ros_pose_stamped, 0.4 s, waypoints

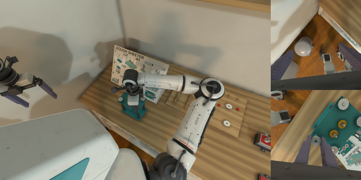R 389 -224 196, 0 -1 -100, 94 -34 0, 25. L 509 222 348, 0 0 -100, 0 -100 0, 128. Base. Camera 44 -180 890, 54 -8 -84, -30 -95 -10
right_pose: {position: {x: 0.3891, y: -0.2241, z: 0.1959}, orientation: {x: 0.820, y: 0.572, z: -0.001, w: 0.003}}
right_gripper: {position: 0.0254}
left_pose: {position: {x: 0.5088, y: 0.2225, z: 0.3483}, orientation: {x: 1.000, y: 0.000, z: 0.000, w: 0.000}}
left_gripper: {position: 0.1280}
base: {forward: 0.0000, left: 0.0000, turn_left: 0.000}

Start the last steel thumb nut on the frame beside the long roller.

right_pose: {position: {x: 0.3904, y: -0.2212, z: 0.1854}, orientation: {x: 0.823, y: 0.569, z: 0.002, w: 0.000}}
right_gripper: {position: 0.0000}
left_pose: {position: {x: 0.5085, y: 0.2233, z: 0.3483}, orientation: {x: 1.000, y: 0.000, z: 0.000, w: 0.000}}
base: {forward: -0.0004, left: 0.0001, turn_left: 0.000}
